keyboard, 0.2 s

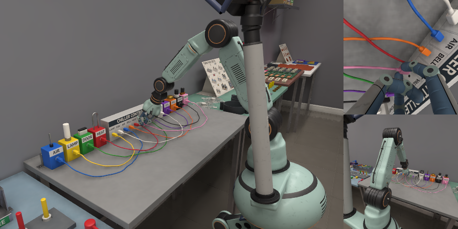R -138 486 1201, -41 87 26, -74 -49 47, 19, tips 0 28 101, 12 2 143, -11 2 142. Base. Camera 1354, 0 34 94, 100 -1 0

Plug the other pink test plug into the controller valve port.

> a1 f2 w1 x15
